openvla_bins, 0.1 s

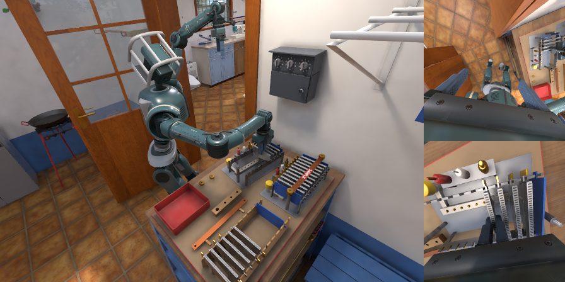R 264 56 1060, 9 82 57, 82 -38 42, 8. L 50 -515 1144, 9 82 57, 14 55 -82, 110. Base. Camera 1683, -9 -82 -57

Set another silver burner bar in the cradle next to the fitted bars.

128 128 128 128 128 128 0 128 128 128 128 128 128 255 128 128 128
